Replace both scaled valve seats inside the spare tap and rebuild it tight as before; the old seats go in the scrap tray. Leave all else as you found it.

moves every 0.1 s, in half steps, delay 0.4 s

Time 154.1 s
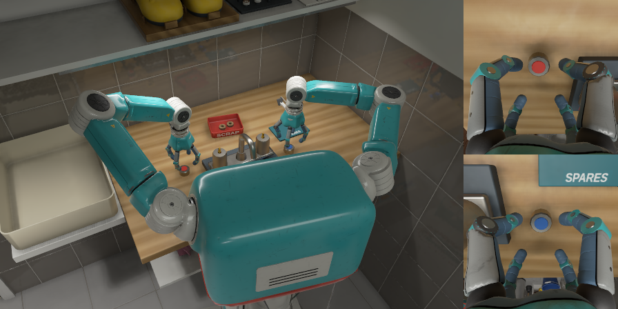C544 R555741516500600500594500467065t500461623i539500623m500539623r461500623e625689498 L459741490500600500533500594065t500539623i539500623m500461623r461500623e412654445

R501520498 L498518499
R500530500t500505500i495500500m500495500r505500500 L497530500t500495500i495500500m500505500r505500500
R500536500t500505500i495500500m500495500r505500500 L497536500t500495500i495500500m500505500r505500500
R501538498t500505500i495500500m500495500r505500500 L498538499500498500500t500495500i495500500m500505500r505500500
R501532498t500505500i495500500m500494500r505500500 L498534499t500495500i495500500m500505500r505500500
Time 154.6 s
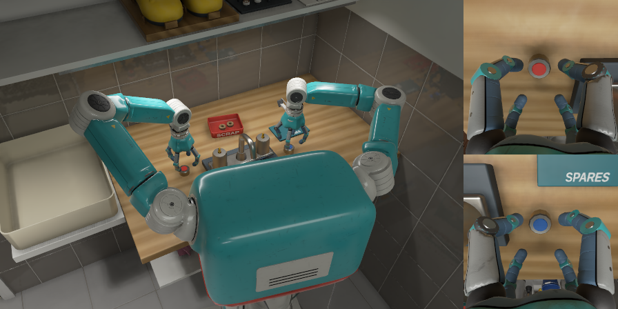C544 R555744516500600500594500467059t500464623i536500623m500536623r464500623e625690498 L459744490500600500533500594059t500536623i536500623m500464623r464500623e412655446

R500524497t500505500i495500500m500494500r505500500 L498524499t500495500i495500500m500505500r505500500
R498514499t500505500i494500500m500494500r505500500 L498514499t500495500i495500500m500505500r505500500
R500504500t500505500i494500500m500494500r505500500 Lt500495500i495500500m500505500r505500500
R501500498t500505500i494500500m500494500r505500500 L501500498t500495500i495500500m500505500r505500500
Rt500499500i494500500m500499500r505500500 Lt500499500i495500500m500505500r505500500
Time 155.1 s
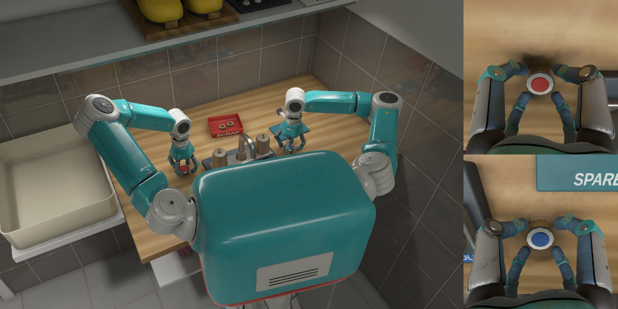C544 R555754516500600500594500467043t500472623i529500623m500528623r472500623e625695498 L458754490500600500533500595043t500527623i529500623m500471623r471500623e413660450

Rt500503499i494500498m500494498r505500498 Lt500497499i496500499m500504499r504500499
Rt500509496i487500494m500485494r513500494 Lt500491496i488500495m500512495r512500495
Rt500515494i480500490m500478490r521500490 Lt500485494i480500491m500520491r519500491
Rt500515493i479500489m500478489r522500489 Lt500484493i478500489m500522489r521500489
Rt500514494i480500490r521500490 L500496497r521500490
